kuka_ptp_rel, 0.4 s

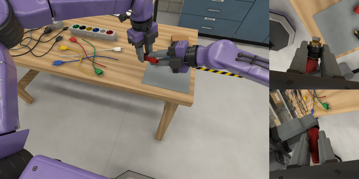R joints 102 37 76 100 -30 -28 -124, 532 67 203, 16 90 -42, -21 -38 -90, 20. L joints 125 26 58 84 101 90 71, 552 104 187, 1 -13 -99, 79 -61 9, 27. Torso joints 674. Camera 121 20 577, 56 16 -81, 28 -96 0

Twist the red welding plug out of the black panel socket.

R: PTP_REL {A1 -1.84, A2 -1.24, A3 1.35, A4 -2.28, A5 1.78, A6 -1.51, A7 -0.39}
R: GRIP(0.0)
L: PTP_REL {A1 -0.04, A2 -0.06, A3 0.00, A4 -0.10, A5 0.00, A6 0.03, A7 -0.05}
L: GRIP(0.0)
